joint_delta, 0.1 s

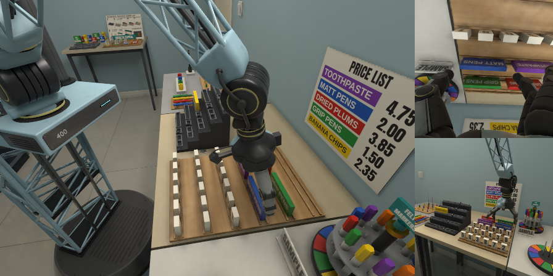R joints 15 38 13 104 -4 29 -116, 768 -32 97, 18 9 -98, -42 91 0, 133, tips 0 -79 176, 30 124 157, 0 77 178, -30 125 157. Torso joints 545. Base. Camera 748 -404 525, -23 76 -61, 96 27 -3

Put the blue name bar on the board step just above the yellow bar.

R498506498500497490502501t500500501i500500500m500500500r500501499 B500500500
